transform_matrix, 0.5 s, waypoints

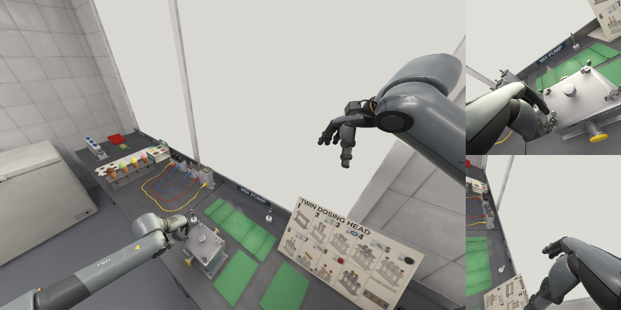R 530 -275 598, 0 0 -100, 100 0 0, 96, tips 17 -13 122, 29 106 123, 6 107 125, -18 107 121. L 513 241 156, -1 0 -100, -91 42 1, 5, tips 16 -31 124, 25 -62 125, 6 -44 74, -13 -40 67. Base. Camera 139 3 835, 83 3 -55, 4 -100 0
right matrix: 0.000 1.000 0.000 0.530 1.000 0.000 0.000 -0.275 0.000 0.000 -1.000 0.598; gripper: 0.096; thumb: 0.017 -0.013 0.122; index: 0.029 0.106 0.123; middle: 0.006 0.107 0.125; ring: -0.018 0.107 0.121
left matrix: -0.419 -0.908 -0.015 0.513 -0.908 0.419 0.004 0.241 0.003 0.015 -1.000 0.156; gripper: 0.005; thumb: 0.016 -0.031 0.124; index: 0.025 -0.062 0.125; middle: 0.006 -0.044 0.074; ring: -0.013 -0.040 0.067
base: 0.000 0.000 0.000

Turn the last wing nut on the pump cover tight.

right matrix: 0.000 1.000 0.000 0.530 1.000 0.000 0.000 -0.276 0.000 0.000 -1.000 0.599
left matrix: -0.339 -0.941 -0.009 0.513 -0.941 0.338 0.010 0.241 -0.006 0.012 -1.000 0.143; gripper: 0.006; middle: 0.006 -0.044 0.075
